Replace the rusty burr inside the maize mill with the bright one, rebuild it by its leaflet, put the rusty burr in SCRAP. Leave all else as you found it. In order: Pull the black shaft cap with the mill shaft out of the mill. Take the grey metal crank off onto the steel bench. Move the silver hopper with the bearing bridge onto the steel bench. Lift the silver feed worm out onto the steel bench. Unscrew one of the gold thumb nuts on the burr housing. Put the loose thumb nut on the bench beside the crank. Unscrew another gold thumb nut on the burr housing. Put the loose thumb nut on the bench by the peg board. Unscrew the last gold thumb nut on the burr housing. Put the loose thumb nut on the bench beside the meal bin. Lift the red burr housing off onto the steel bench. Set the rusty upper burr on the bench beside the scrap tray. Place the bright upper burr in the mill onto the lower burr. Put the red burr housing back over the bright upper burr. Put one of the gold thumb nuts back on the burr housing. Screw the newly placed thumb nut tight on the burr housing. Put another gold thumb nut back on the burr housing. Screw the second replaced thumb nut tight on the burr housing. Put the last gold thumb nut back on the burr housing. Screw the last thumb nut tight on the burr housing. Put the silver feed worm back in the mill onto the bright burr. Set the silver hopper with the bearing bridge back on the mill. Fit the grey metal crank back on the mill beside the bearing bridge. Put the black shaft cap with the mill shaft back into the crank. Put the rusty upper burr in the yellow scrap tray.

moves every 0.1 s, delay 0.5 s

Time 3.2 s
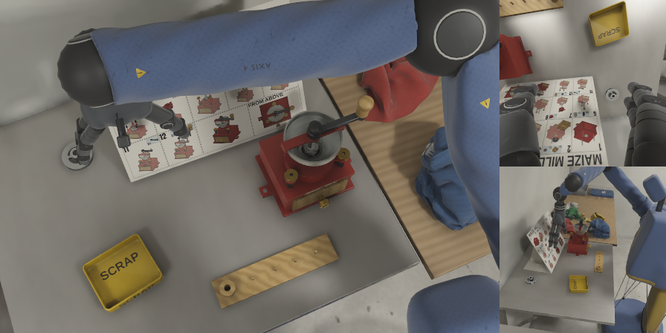C567 R446738368500600500402500479152t500408677i515590678m485590678e556641357

R500499499
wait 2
Re499500503
R501499499
Re499498505
Re499497506
R500499499e499495506
Re499496507
Re499496507
Re499495508
Re498494508
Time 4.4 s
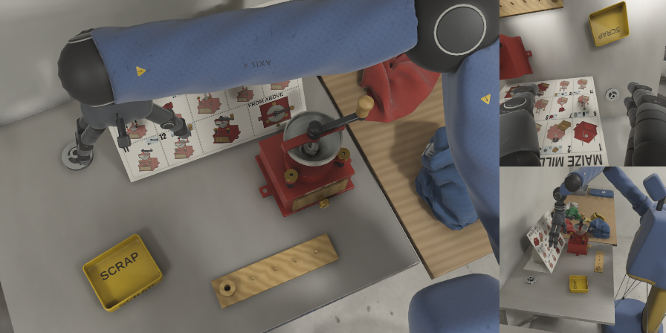C567 R446738368500600500402500479152t500408677i515590678m485590678e556641358

Re498493509
R500500498e498494509
Re498493509
Re498492509
R501499499e498492510
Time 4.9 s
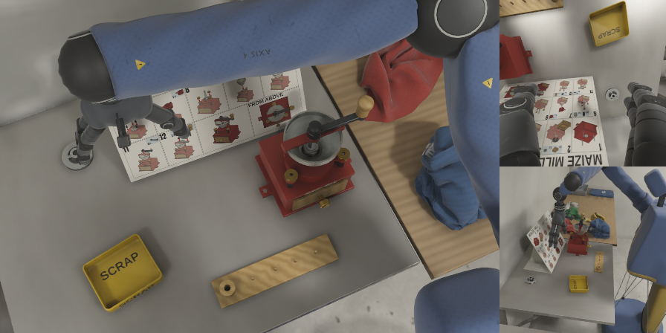C567 R446738368500600500402500479152t500408677i515590678m485590678e556637362

Re498493510
Re498492509
Re497492509
Re497492509
Re497492509
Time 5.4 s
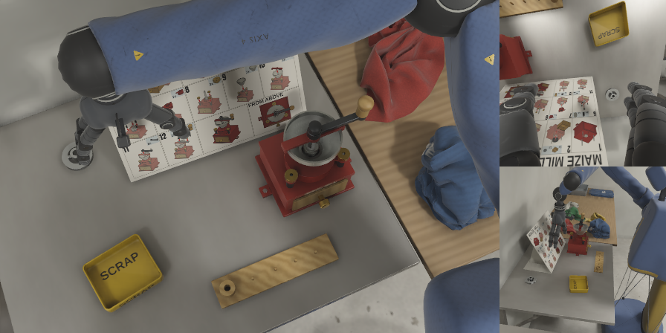C567 R446738368500600500402500479152t500408677i515590678m485590678e555633365

Re497492509
Re497492508
Re497492507
Re497493507
Re497493507
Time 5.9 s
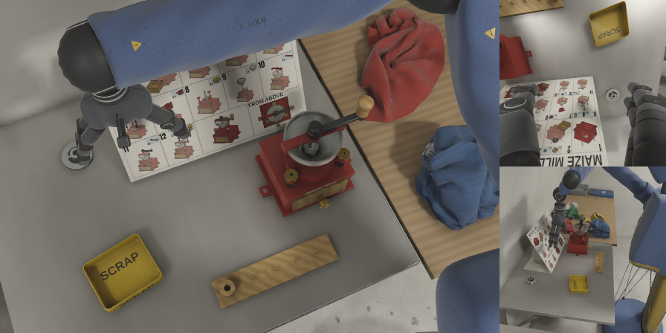C567 R446738368500600500402500479152t500408677i515590678m485590678e554628369

Re497493507
Re496493507
Re496492507
Re496492506
Re496493506
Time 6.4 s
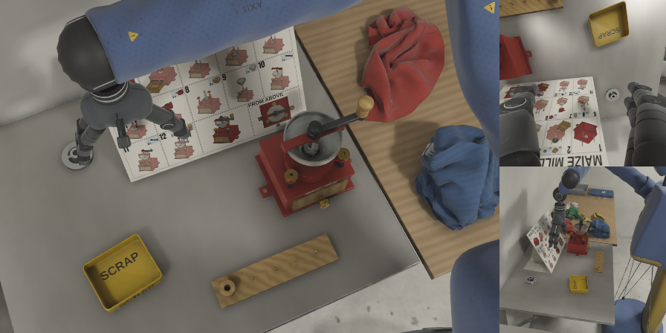C567 R446738368500600500402500479152t500408677i515590678m485590678e552623373

Re496493506
R501498499e496492506
Re496493506
Re496493506
Re496493505
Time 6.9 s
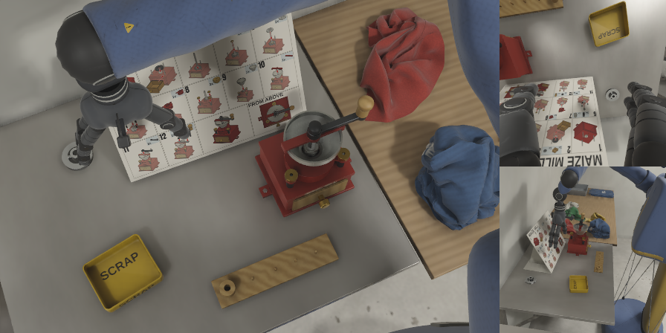C567 R446738368500600500402500479152t500408677i515590678m485590678e550618376

Re496494505
Re497495504
R500498499e498496503
Re498497503
Re498497503
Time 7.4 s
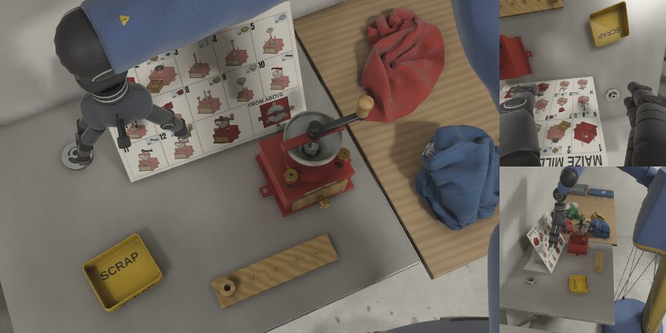C567 R446738368500600500402500479152t500408677i515590678m485590678e548613378

hold
Re499499502
R501498499
Re499498502
R501498498
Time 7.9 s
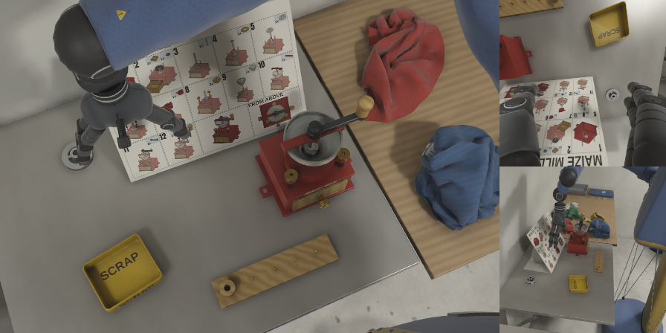C567 R446738368500600500402500479152t500408677i515590678m485590678e546609380

hold
hold
hold
R500489499
R500479499
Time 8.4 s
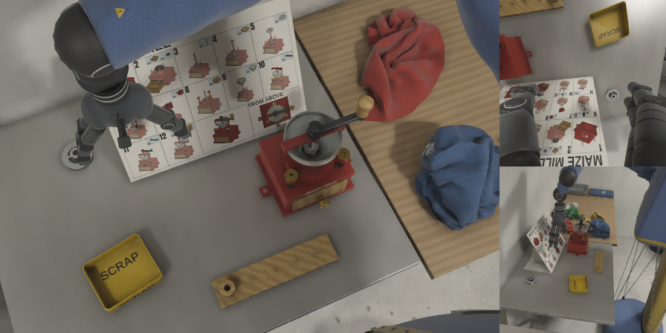C567 R446738368500600500402500479152t500408677i515590678m485590678e546609380

R500468499
R501464499
R501468499e506483495
R501476500e504486495
R500487499e502493497
Re500499499
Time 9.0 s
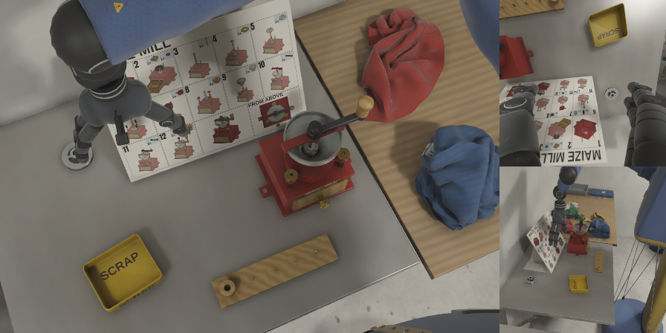C567 R446734368500600500402500479152t500408677i515590678m485590678e547606380

R499499499500500500500
hold
hold
hold
R501498498
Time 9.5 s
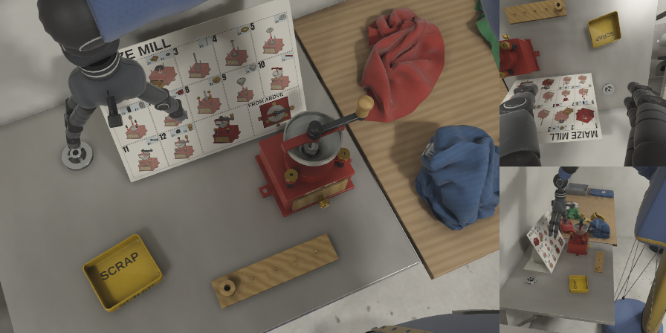C567 R446720368500600500402500479152t500408677i515590678m485590678e549598377

R501497497
hold
hold
hold
B498503504
B490511517
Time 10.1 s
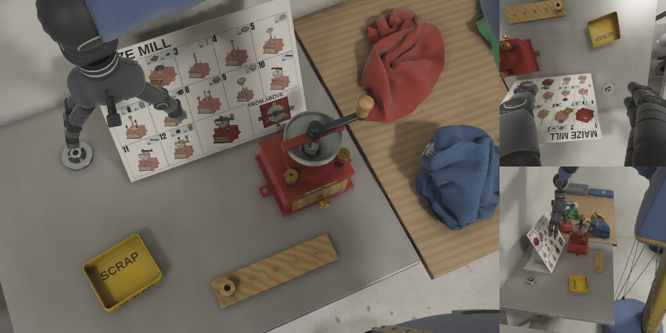C567 R446720368500600500402500479152t500408677i515590678m485590678e549598377

B480521534
B470530549
B463537560
B459540566
B461539564
B465535558
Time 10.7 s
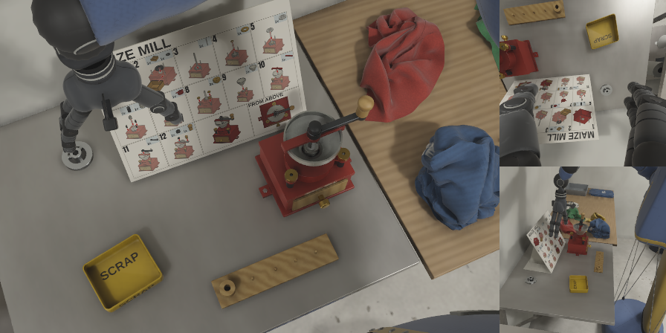C567 R443720364499600500403499477152t500408677i515590678m485590678e545597375

B474527544
B484518528
hold
hold
R502499501
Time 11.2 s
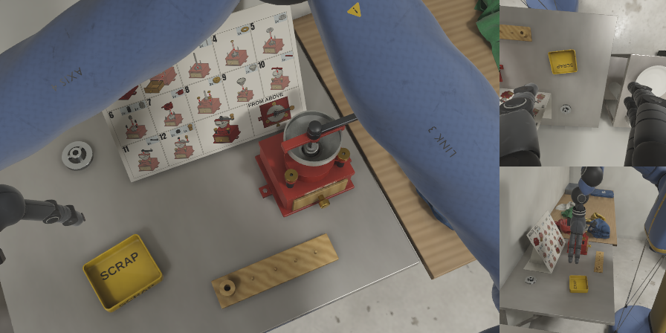C567 R406720311500600500410501457152t500408677i515590678m485590678e505597345

hold
hold
hold
hold
hold
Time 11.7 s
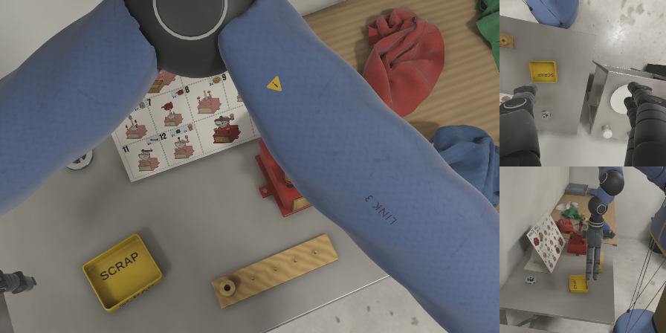C567 R395720289500600500414500450152t500408677i515590678m485590678e490597331

R515498509t500502500i500498500m500498500
R530497519500501501500t500511500i500489500m500489500
R542496527t500512500i500488500m500488500e537495536
R548496529499501501500t500511499i500489499m500489499e541494536
R549496530499501500500t500508499i500490499m500490499e544494535
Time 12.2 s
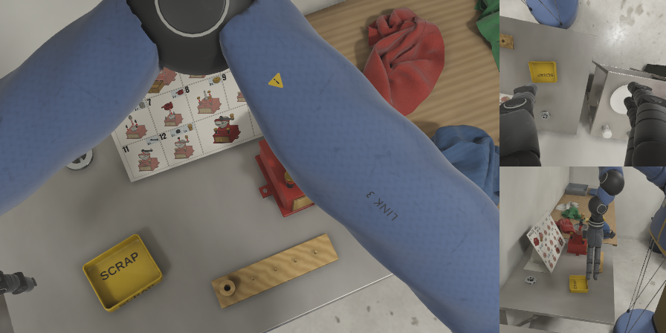C567 R395720288500600500414500450152t500408677i515590678m485590678e490597330

R548497530499502500500t500506500i500489500m500489500e545496534
R548497530t500506500i500488500m500488500e546497532
R547497530500501500500t500506500i500487500m500487500e546497529
R547497530500501500500t500507500i500488500m500488500e548498527
R547497530499502500500t500508500i500488500m500488500e550499525
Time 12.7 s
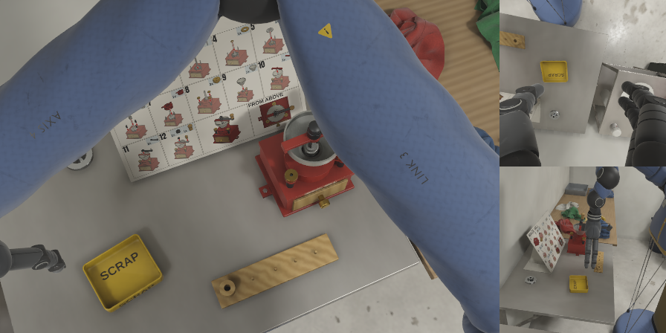C567 R410719299498600500413498451135t500420677i515578678m485578678e504595344

R547497530t500508500i500488500m500488500e551499523
R546496530500501500500t500509500i500488500m500488500e551500520
R546496529500501500500t500509500i500488500m500488500e552501519
R546497529500502500500t500510500i500488500m500488500e554502517
R547497530t500510500i500488500m500488500e555502514
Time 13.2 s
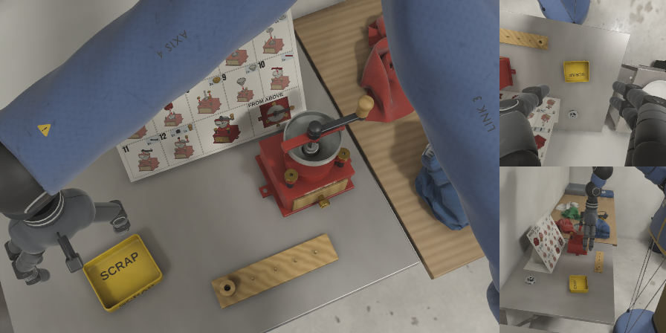C567 R435718315496600499412497453108t500430677i515560678m485560678e530592360

R547497530500501499500t500510500i500488500m500488500e556503512
R546497530499501500500t500512500i500488500m500488500e557504510
R546497530t500512500i500489500m500489500e558505508
R547497530500502500500t500512500i500495500m500495500e559506505
R547496529t500512500i500496500m500496500e558507502
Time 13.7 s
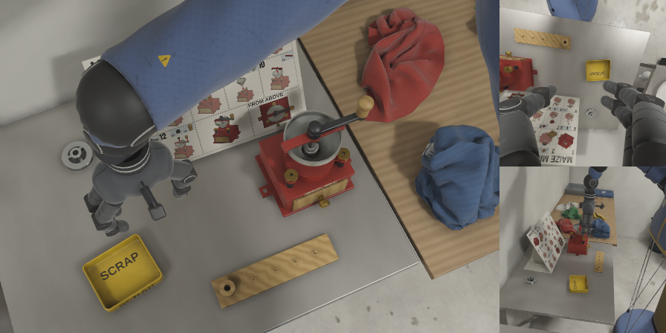C567 R460717332495600498411495455077t500443677i515543678m485543678e559592371

R547496529500501500500t500512500e558509500
R546496529500501500500t500503499i500496499m500496499e557510498
R546497530500502500500t500513495i500488496m500488496e557511496
R546497530t500504499i500498499m500498499e554512494
R547497530500501500500t500515496i500491498m500491498e554513491
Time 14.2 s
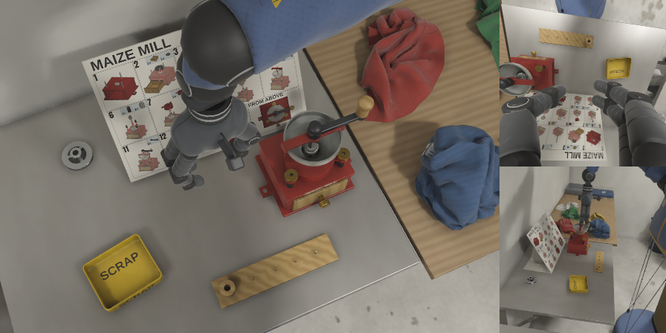C567 R485716349494600497410493457045t500460677i515527678m485527678e590594375

R546496529500501500500t500497502i500507502m500507502e552514490
R541496525t500497502i500506502m500506502e544513490
R532497521500501499500e534511492
R518498512500501499500e519507495
hold
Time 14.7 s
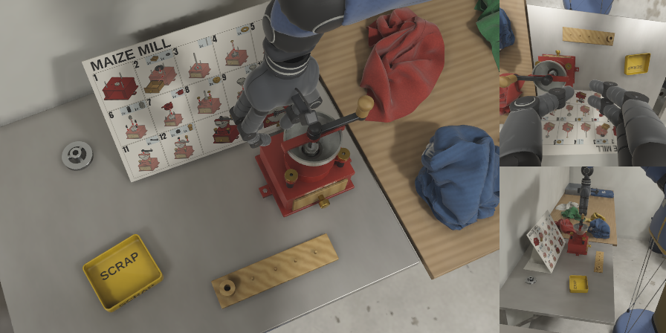C567 R510715365492600497409492459021t500475674i515519676m485519676e621598374

hold
hold
hold
hold
hold
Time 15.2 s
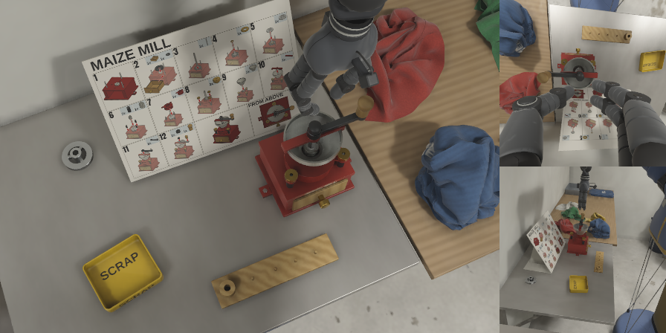C567 R530714377491600496409490461029t500474676i515525678m485525678e642604369

hold
hold
hold
hold
R499499498
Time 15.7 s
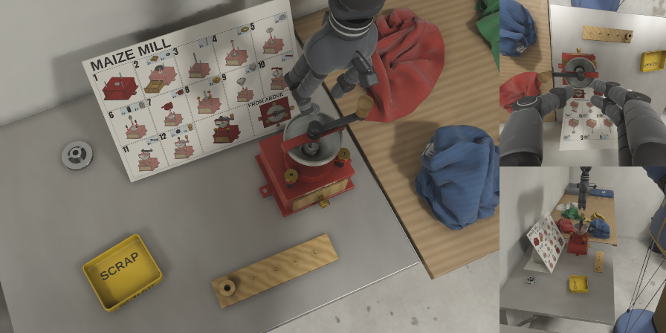C567 R530714377492600496408491461029t500474676i515525678m485525678e641604369

R498498498
R498498498
hold
R499499498
hold
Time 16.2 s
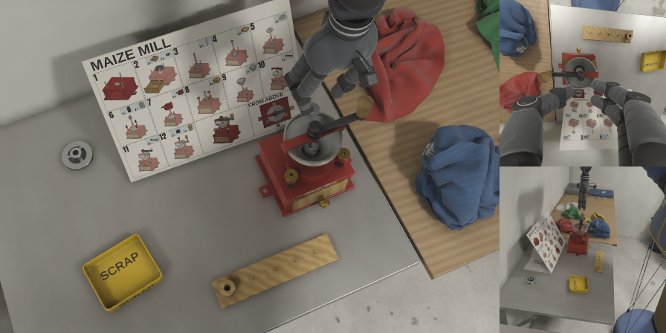C567 R529714377492600496408491461029t500474676i515525678m485525678e641604369

R500503498
R500515499
R500526500
R500530500e499516508
R501526500501501500500e500513506
R500514498
R500503497
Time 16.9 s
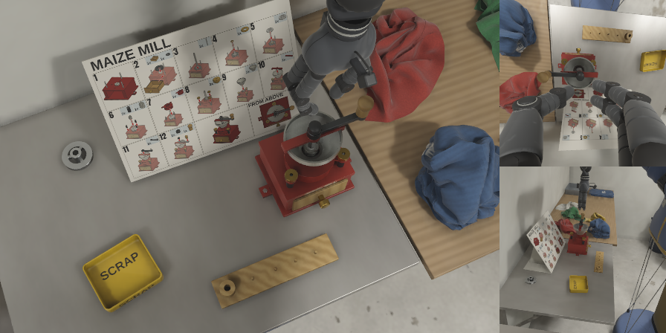C567 R529715377492600496408491461029t500474676i515525678m485525678e640604369

hold
hold
hold
hold
hold
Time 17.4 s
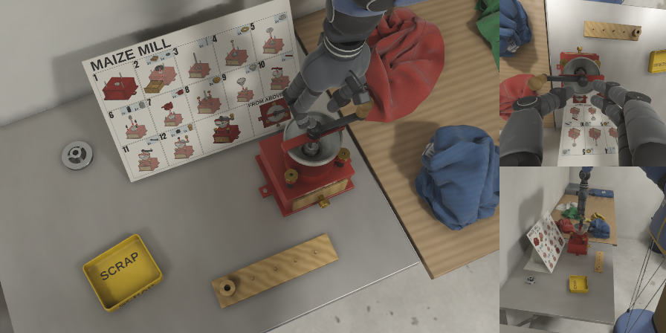C567 R529728378492600496408492462029t500474676i515525678m485525678e639610373

hold
R499508498
R499517498
R500522499
R500522499e499512505
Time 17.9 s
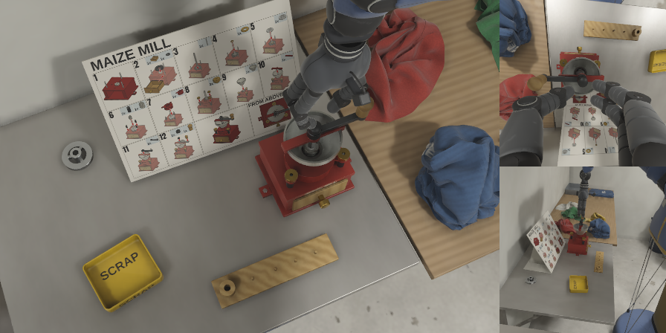C567 R529727378492600497408491462029t500474676i515525678m485525678e639610372

R500519498
R500516497e502516505
R499509498e505516504
hold
hold
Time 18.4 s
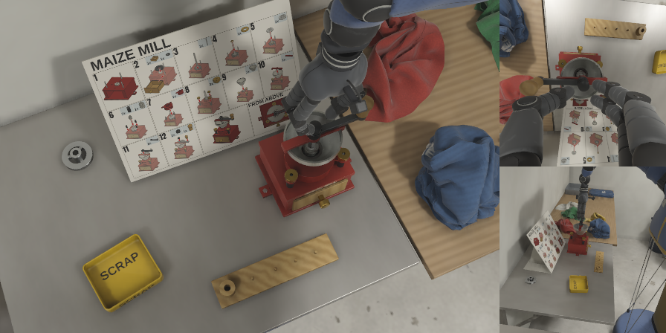C567 R529735378492600497408492462029t500474676i515525678m485525678e638613374

Rt500503500i500496500m500496500
R499498498500500500500t500504500i500495500m500495500
Rt500504500
R500499499t500504500i500495500m500495500
Rt500504500i500495500m500495500
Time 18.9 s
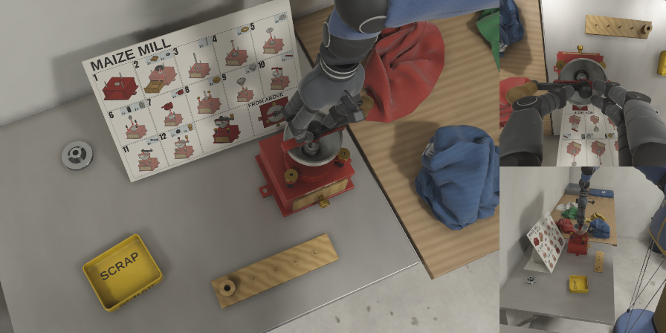C567 R529741378492600497408491462029t500474676i515525678m485525678e637618376

Rt500504500i500495500m500495500
Rt500504500i500501500m500495500
Rt500499500m500495500
Rt500506498i500494498m500495498
Rt500511495i500488496m500491496
Rt500509497i500491498m500495497
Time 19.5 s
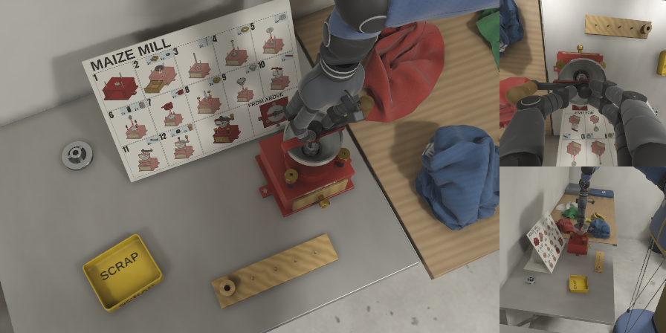C567 R529741378492600496408491462018t500479676i515520678m485519678e637618376

Rt500510496i500492497m500494497
Rt500511496i500491497m500492497
Rt500512495i500490496
hold
Rt500512495
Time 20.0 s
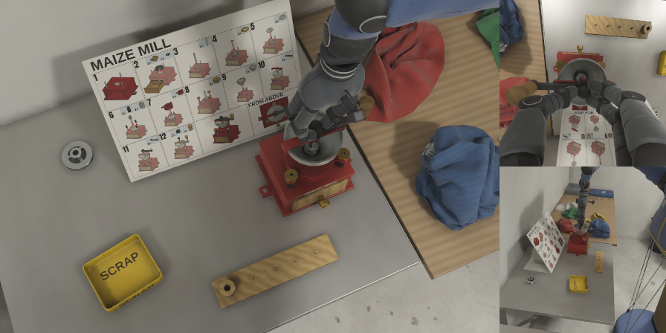C567 R529741378492600496408491462012t500481676i515517678m485515678e637618376

R502498499500500501500m500491497
R504498499499500502500
R504498499
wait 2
R498498498
R498496498
R499493498
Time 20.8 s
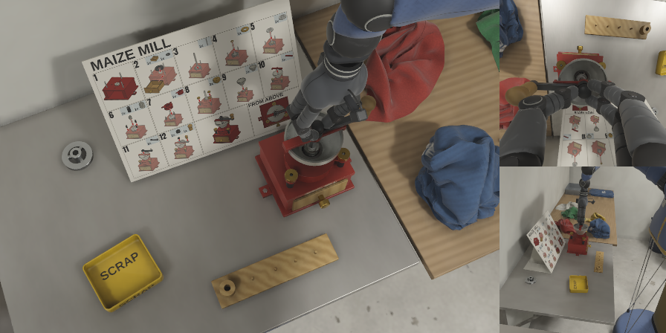C567 R530741378490599496408489462012t500482676i515517678m485515678e639619376

R500489499t500513495i500489496m500491496
R501486499t500512496m500491497
R500483498
R500482498t500514494i500488496m500490496
R500485499t500516493i500487495m500489495
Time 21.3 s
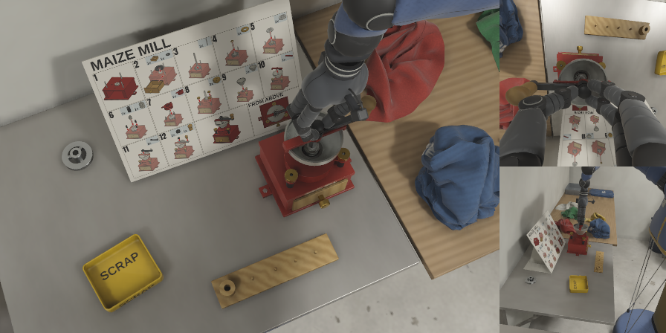C567 R530740378490599495408489462012t500482676i515517678m485515678e640619375

R500488499500500501500t500518492i500485494m500487494e506496496
R499492499
Rm500488495
hold
hold
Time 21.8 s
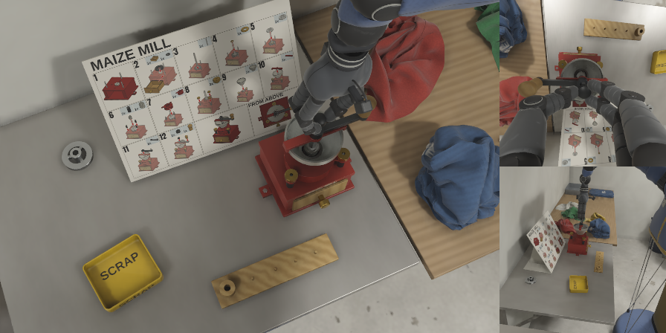C567 R531733378490599496408489462012t500482676i515517678m485515678e642617374

hold
R500493498
R501486498
R501476499
R501469499499500501500
R500466499e508489492
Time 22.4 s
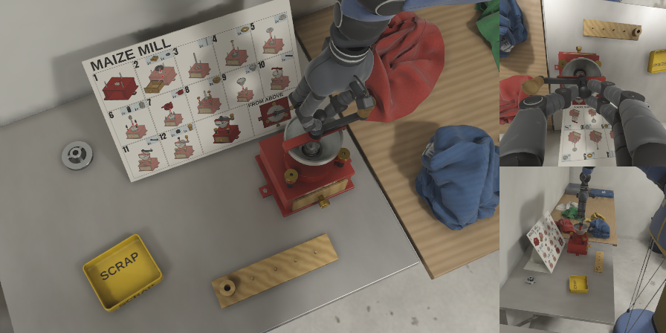C567 R530731378489599495408488462011t500482676i515517678m485514677e643615373

R501466499e505485491
R500466499e503486492
R500467499
R500467499
R500470499
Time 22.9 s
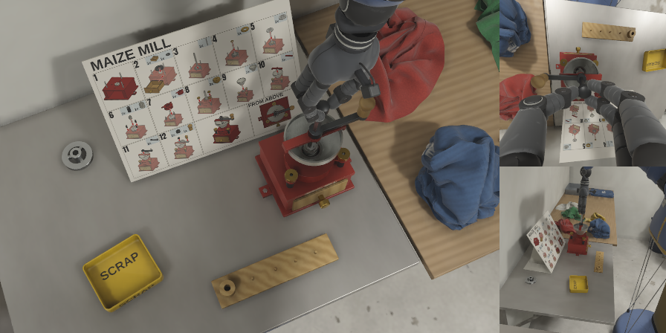C567 R531721378488599495408487462011t500482676i515517678m485514677e645613371

R500478499
R500486498
R499492498
R499494499
hold
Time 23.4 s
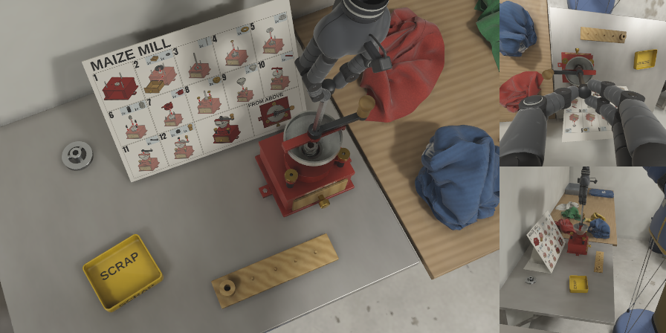C567 R532703378488599495409487462011t500482676i515517678m485514677e648604366

R500497498
hold
hold
hold
R498494495
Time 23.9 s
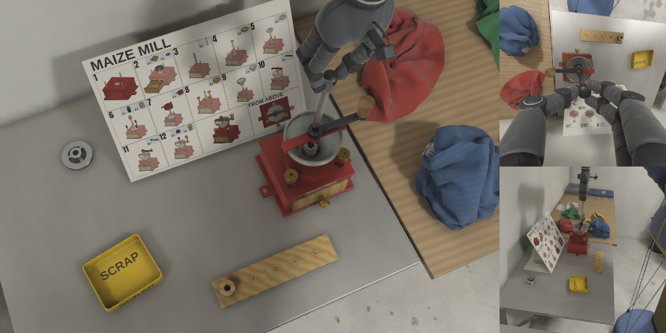C567 R531699379488599495408487462011t500482676i515517678m485514677e648603365

R495490490501499499500
R487492477501498499500e490490500
R479499465500497499500e483489503
R475510456500496499500e478495508
R474519455500496500500e474500511
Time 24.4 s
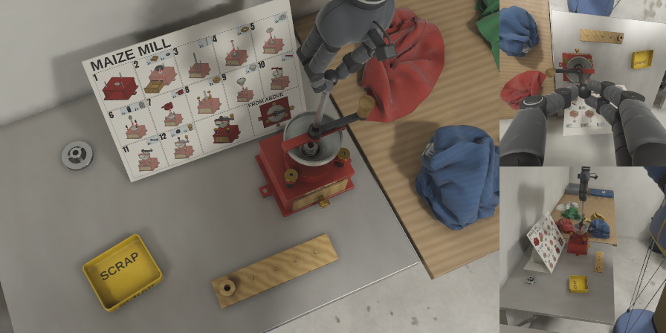C567 R532699378488599494408487462011t500482676i515517678m485514677e648603365

R476528457500496500500e472504514
R477533458499497500500e469508516
R478536460499497500500e466511517
R478538461500497500500e462512517
R478538461500497500500e459513517
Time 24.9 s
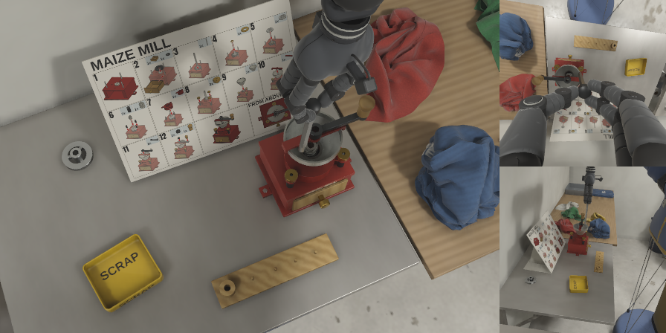C567 R523700363490599496410489457011t500482676i515517678m485514677e639598367

R478538460500497501500e456516516
R479537460500497501500e453518515
R479537461500497500500e449520514
R480536463499497500500e449522511
R481534466499497500500e452522509
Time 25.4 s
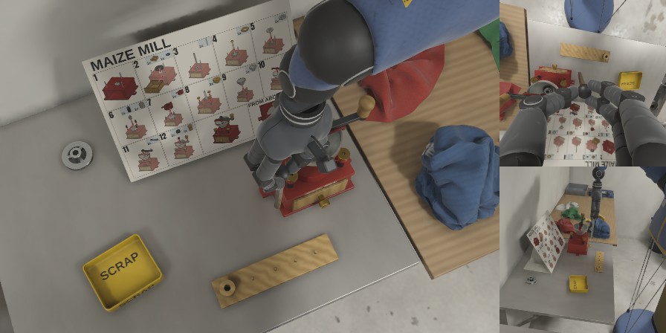C567 R511719343492600495413491452011t500483676i515517678m485514677e619599375

R487526476500498501500
R494519486
R499509495
R500502498
hold
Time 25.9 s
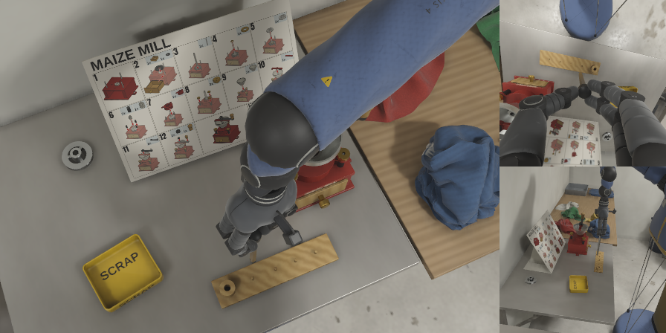C567 R499741322493600495416491447011t500483676i515517678m485514677e584609382

hold
hold
hold
hold
hold
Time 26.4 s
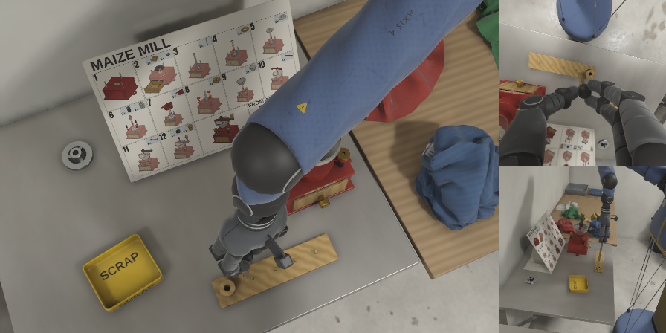C567 R498746319492600495416491446011t500483676i515517678m485514677e579613384

hold
R499499498
R493501496500500499500
R487502493
R482503491
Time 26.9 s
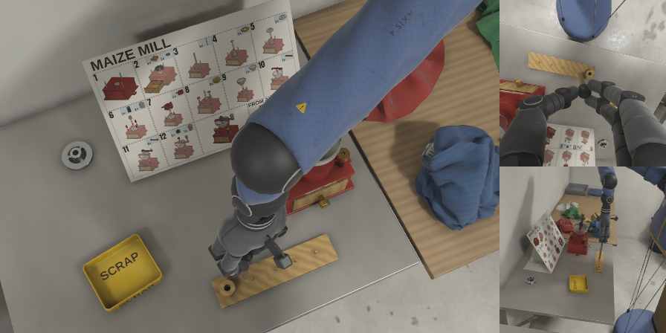C567 R497746319492600495416491446011t500483676i515517678m485514677e579613384

R481504491e479503498
R484504492500500499500
R487502493
R492500495
R497500497
